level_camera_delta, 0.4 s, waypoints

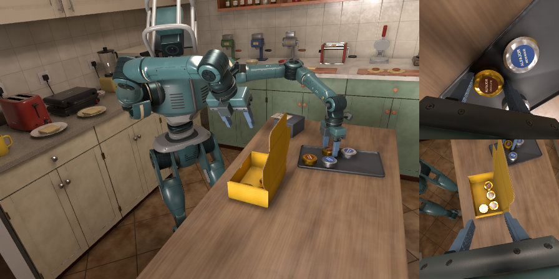R 57 326 734, 29 89 36, 88 -10 -47, 60. L 455 617 1022, -1 100 0, 19 0 -98, 60. Base. Camera 1512, -4 45 89, 100 10 0

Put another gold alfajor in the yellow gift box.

R500500500 L501503501500500500493 B500500500
